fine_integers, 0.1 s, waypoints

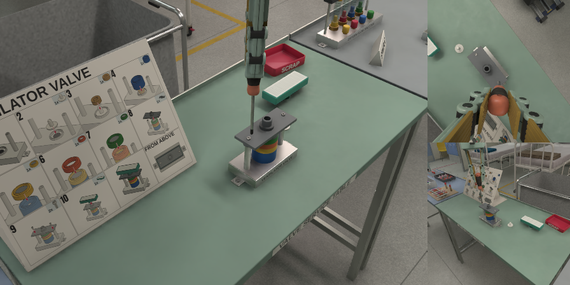R 838 493 301, -1 -1 -100, -69 73 0, 31. Camera 379 1066 736, 53 -54 -66, -71 -70 0
83822,49311,30141,11555,-29111,31,3082

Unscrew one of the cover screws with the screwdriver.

84042,49374,30174,11105,-29389,41,0
